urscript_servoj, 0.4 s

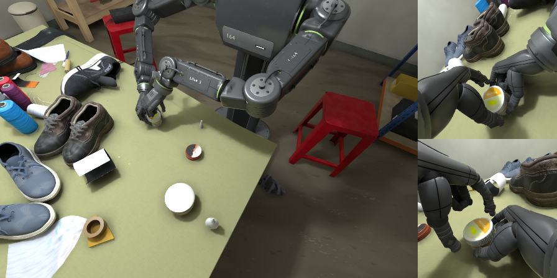R joints 8 67 -44 113 22 -8 101, 456 -200 18, 16 81 -56, 98 -20 -1, 27, tips 13 10 105, 13 62 105, 5 38 52, -8 36 47, -19 35 43. L joints 72 -5 -94 87 37 -72 71, 452 -194 56, 0 0 -100, -88 47 0, 68, tips 12 0 104, 20 -78 106, 4 -83 105, -8 -33 55, -18 -33 50. Torso joints 597. Camera 774 231 624, -49 -27 -83, -53 85 4
servoj([0.1437, 1.1754, -0.7726, 1.9796, 0.3924, -0.1432, 1.7564]) # right
rq_move(169) # right
set_thumb([0.013, 0.010, 0.105]) # right
set_index([0.013, 0.062, 0.105]) # right
set_middle([0.005, 0.038, 0.052]) # right
set_ring([-0.008, 0.036, 0.047]) # right
set_little([-0.019, 0.035, 0.043]) # right
servoj([1.2497, -0.0815, -1.6405, 1.5157, 0.6452, -1.2560, 1.2437]) # left
rq_move(39) # left
set_thumb([0.012, 0.000, 0.104]) # left
set_index([0.020, -0.078, 0.106]) # left
set_middle([0.004, -0.083, 0.105]) # left
set_ring([-0.008, -0.033, 0.055]) # left
set_little([-0.018, -0.033, 0.050]) # left
set_torso([0.597])

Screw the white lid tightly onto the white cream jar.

servoj([0.1406, 1.1734, -0.7680, 1.9810, 0.3893, -0.1468, 1.7565]) # right
rq_move(216) # right
set_thumb([0.016, 0.048, 0.093]) # right
set_index([0.018, 0.027, 0.091]) # right
set_middle([0.005, 0.038, 0.053]) # right
set_ring([-0.008, 0.035, 0.047]) # right
set_little([-0.018, 0.035, 0.043]) # right
servoj([1.2216, -0.1504, -1.6390, 1.4593, 0.5834, -1.4134, 1.4611]) # left
rq_move(47) # left
set_middle([0.005, -0.079, 0.105]) # left
set_ring([-0.009, -0.033, 0.055]) # left
set_little([-0.018, -0.033, 0.049]) # left
